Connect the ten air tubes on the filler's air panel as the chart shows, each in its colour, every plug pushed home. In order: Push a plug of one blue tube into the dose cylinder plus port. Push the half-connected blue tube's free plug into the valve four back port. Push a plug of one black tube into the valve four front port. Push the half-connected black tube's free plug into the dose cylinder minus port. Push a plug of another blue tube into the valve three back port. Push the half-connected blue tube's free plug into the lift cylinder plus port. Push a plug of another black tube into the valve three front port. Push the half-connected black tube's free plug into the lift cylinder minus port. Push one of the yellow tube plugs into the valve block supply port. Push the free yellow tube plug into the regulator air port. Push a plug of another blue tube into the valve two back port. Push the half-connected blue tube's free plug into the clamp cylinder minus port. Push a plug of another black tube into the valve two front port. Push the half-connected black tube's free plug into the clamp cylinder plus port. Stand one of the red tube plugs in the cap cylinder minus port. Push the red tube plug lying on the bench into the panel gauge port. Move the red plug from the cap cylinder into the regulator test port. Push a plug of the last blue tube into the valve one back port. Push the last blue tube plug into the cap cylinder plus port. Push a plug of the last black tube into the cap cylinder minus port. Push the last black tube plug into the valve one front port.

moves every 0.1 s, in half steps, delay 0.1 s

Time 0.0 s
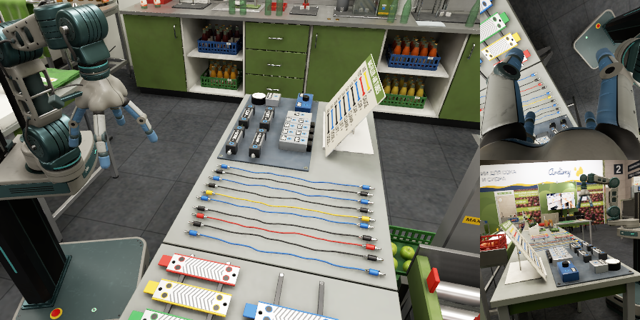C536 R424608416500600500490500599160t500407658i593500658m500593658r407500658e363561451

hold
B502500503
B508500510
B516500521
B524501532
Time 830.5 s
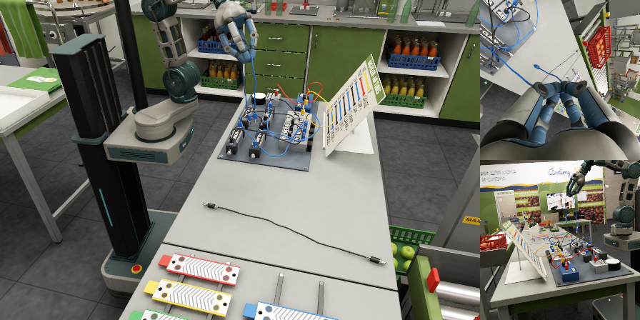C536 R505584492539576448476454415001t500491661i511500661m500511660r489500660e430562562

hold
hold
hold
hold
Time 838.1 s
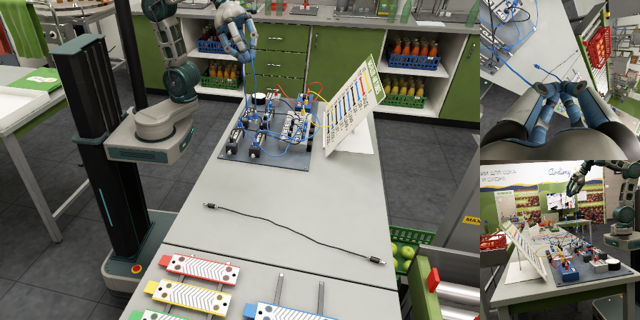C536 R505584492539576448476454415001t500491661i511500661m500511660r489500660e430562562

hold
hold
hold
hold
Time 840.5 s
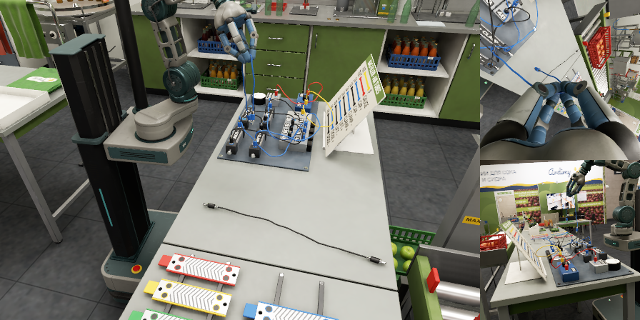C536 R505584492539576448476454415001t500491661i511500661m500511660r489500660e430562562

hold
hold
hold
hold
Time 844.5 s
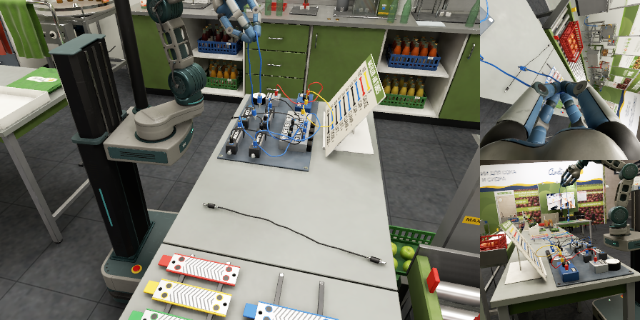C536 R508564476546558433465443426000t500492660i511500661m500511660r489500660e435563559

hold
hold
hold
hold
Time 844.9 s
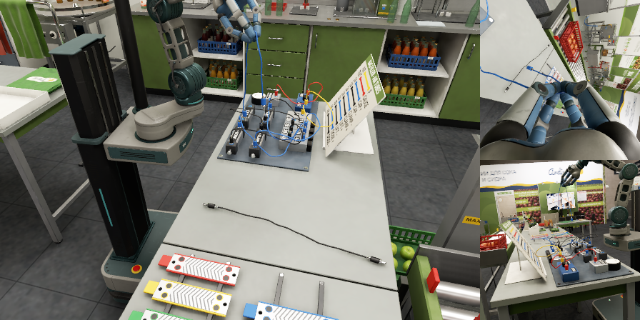C536 R508564476546558433465443426000t500492660i511500661m500511660r489500660e435563559

hold
hold
hold
hold
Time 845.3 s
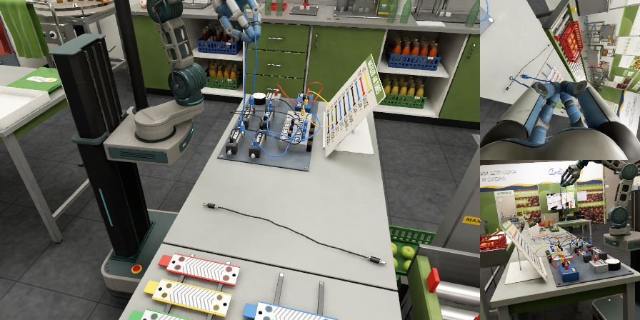C536 R508564476546558433465443426000t500492660i511500661m500511660r489500660e435563559

hold
hold
hold
hold
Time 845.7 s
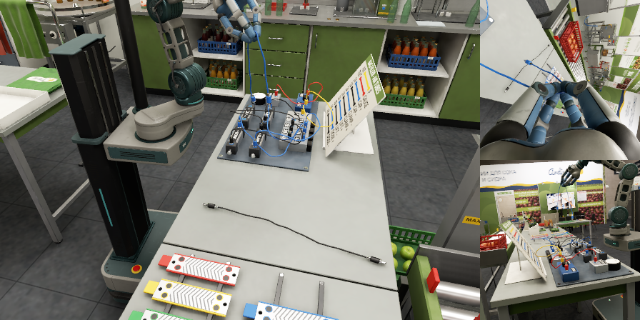C536 R508564476546558433465443426000t500492660i511500661m500511660r489500660e435563559

hold
hold
hold
hold
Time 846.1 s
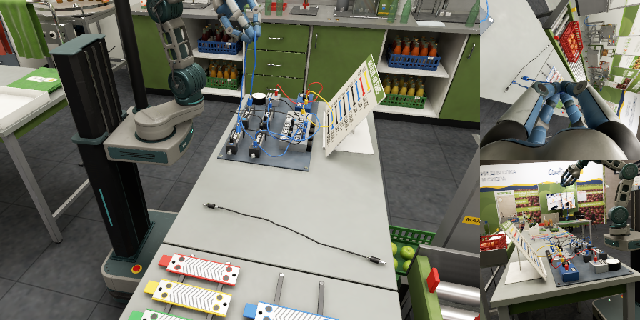C536 R508564476546558433465443426000t500492660i511500661m500511660r489500660e435563559

hold
hold
hold
hold
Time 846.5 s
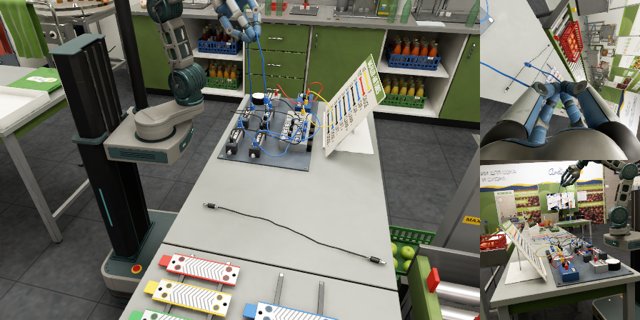C536 R508564476546558433465443426000t500492660i511500661m500511660r489500660e435563559

hold
hold
hold
hold
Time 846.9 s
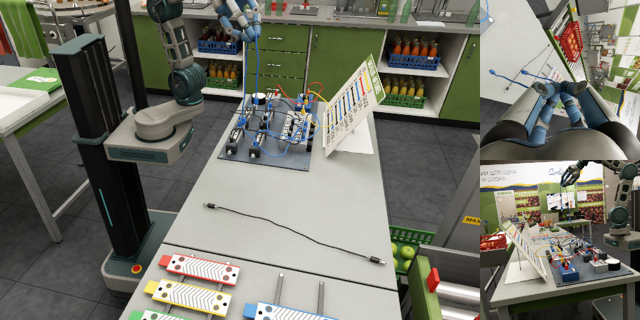C536 R508564476546558433465443426000t500492660i511500661m500511660r489500660e435563559

hold
hold
hold
hold
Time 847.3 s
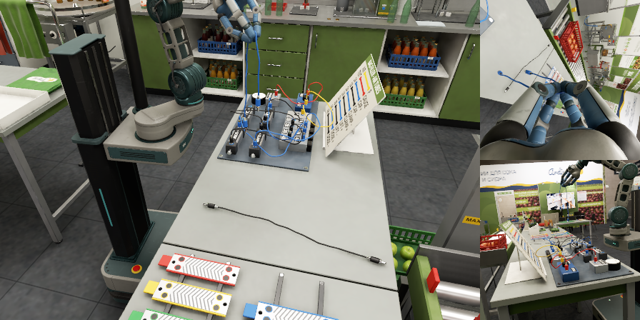C536 R508564476546558433465443426000t500492660i511500661m500511660r489500660e435563559

hold
hold
hold
hold
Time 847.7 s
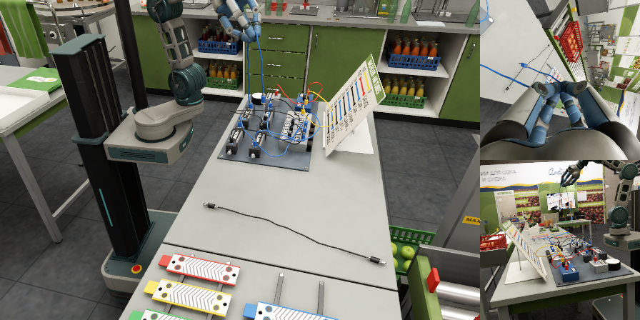C536 R508564476546558433465443426000t500492660i511500661m500511660r489500660e435563559

hold
hold
hold
hold
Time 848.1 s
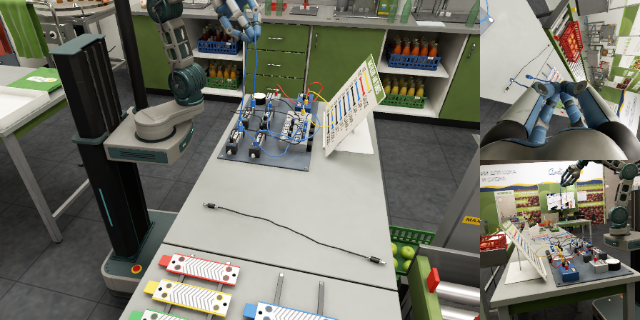C536 R508564476546558433465443426000t500492660i511500661m500511660r489500660e435563559

hold
hold
hold
R498502477501504502500
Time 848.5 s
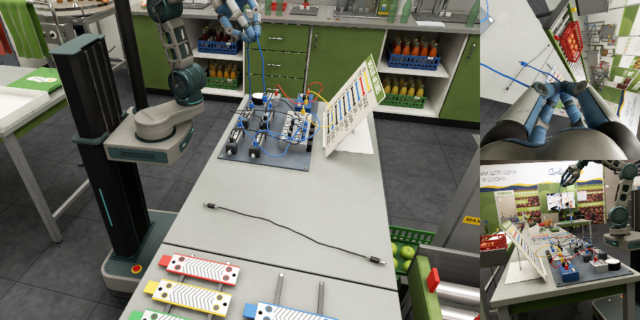C536 R508564476546558433465443426000t500492660i511500661m500511660r489500660e435563559

R497506453503506503500
R498514433504504505500
R498520426506500504500
R497526429505496502500t500512494i483500492m500485493r515500493
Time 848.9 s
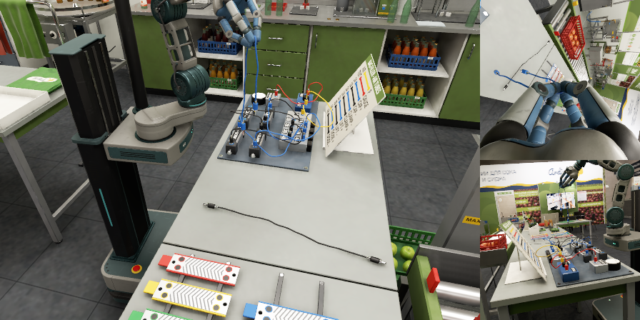C536 R507566466543561433465443426000t500492660i511500661m500511660r489500660e441564553

R496532432505492502500t500514493i481500490m500483491r517500491
R495540436506486504500t500515492i479500489m500481490r519500490
R494548439509480505500t500516491i478500487m500479488r520500488
R494558443510474507500t500517490i476500486m500478487r522500487
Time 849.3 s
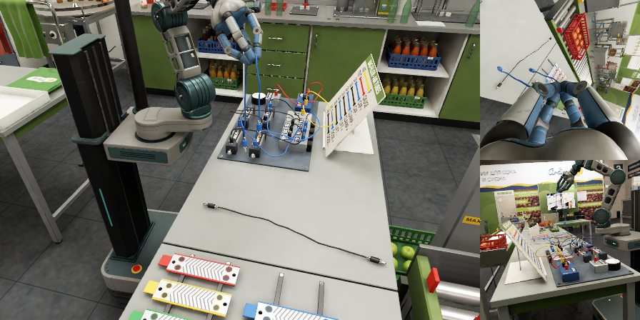C536 R507574452545565439472446421000t500492660i511500661m500511660r489500660e437569537

R495564450510472507500t500517491
R497568460510470508500r521500488e439500407
R499572468511468510500
R502570475511466510500
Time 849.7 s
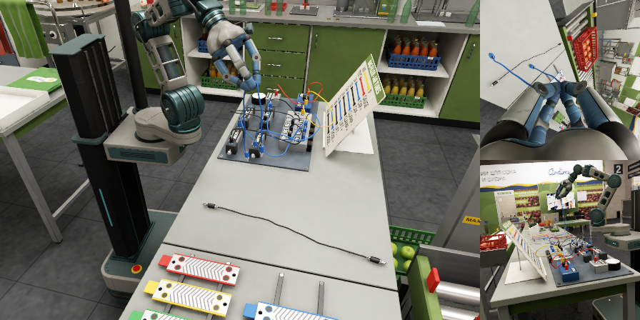C536 R506588442551572453492450414000t500492660i511500661m500511660r489500660e426569518

R509566481509464509500
R516560486508462507500
R522556490506462508500
R532556488506466508500
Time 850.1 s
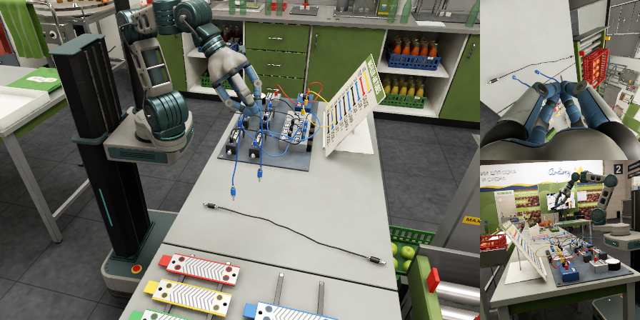C536 R509602438555578471518455412000t500492660i511500661m500510660r489500660e423565504

R546556486505472511500
R559552485505480511500
R568542485504486509500t500514493i480500490m500483491r517500491
R570534486502492510500t500514492i479500489m500482490r518500490
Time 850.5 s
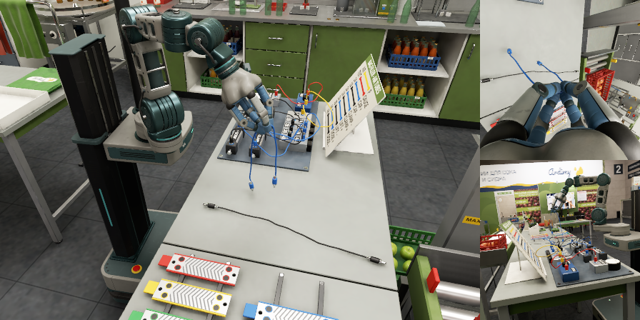C536 R519613436553584485537461416000t500492660i511500661m500510660r489500660e434561491

R572532485501496508500t500516492i477500488m500480489r520500489
R575528486501498508500t500517491i476500486m500478488r522500488
R577524485501500508500
R579520484501500506500
